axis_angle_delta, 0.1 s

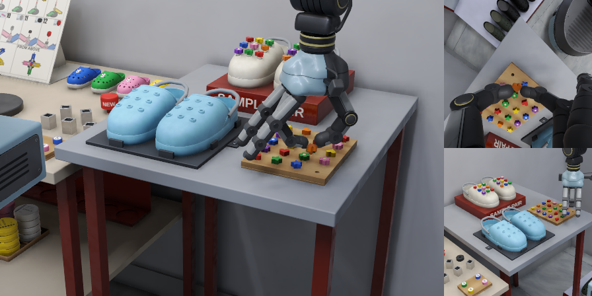R 602 -372 904, 0 0 -100, -54 84 0, 11, tips 0 -20 158, 30 117 163, 0 14 160, -30 117 163. Camera -504 -618 1386, 86 32 -40, 36 -93 1

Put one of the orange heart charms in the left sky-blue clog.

position: 0.2 2.7 1.5; rotation: 0.00 0.00 -1.00 18.3; gripper: 0.0; thumb: 0.0 0.3 -0.2; index: 0.0 0.0 0.0; middle: 0.0 -0.5 -0.2; ring: 0.0 0.0 0.0
